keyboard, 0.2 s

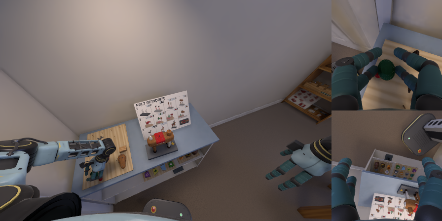R 412 422 114, -1 100 0, -80 -1 -60, 112, tips 19 -66 131, 19 66 131, -19 66 131, -19 -66 131. L -424 713 157, -54 71 -45, -65 -1 76, 17, tips 19 19 129, 19 -15 129, -19 -23 130, -19 22 130. Base. Camera 799, 0 73 68, 100 0 0

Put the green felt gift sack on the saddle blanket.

L> d38 r20 w19 q14
